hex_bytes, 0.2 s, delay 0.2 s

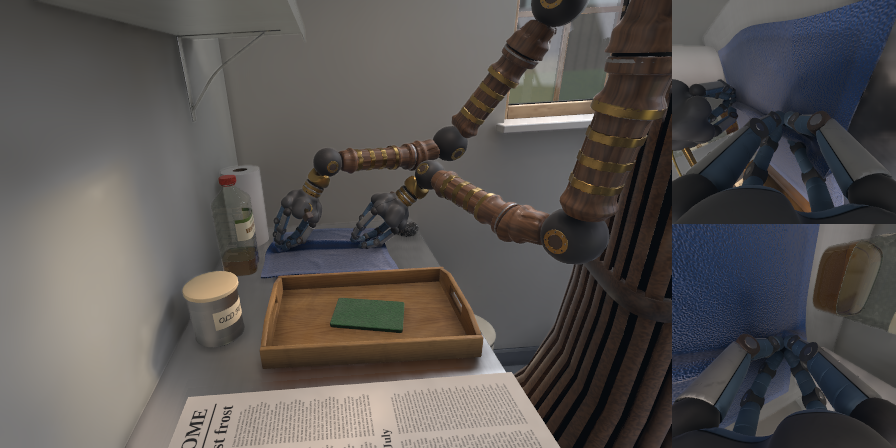R -190 480 1035, -54 84 -8, -69 -39 61, 7, tips 0 -12 179, 11 -1 184, -1 14 180, -18 3 179. L 41 480 1040, -72 69 8, 56 51 66, 7, tips 0 12 180, 10 1 183, -1 -14 182, -16 -5 180. Camera 504, -2 38 92, 100 6 0

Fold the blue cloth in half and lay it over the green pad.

8108167C1800800800FFF80084C7C87B37FB7A48047A779585D8037A18247E87B9800800800FFF8007F27F27E88067E47FF8137F780B7FB7F0
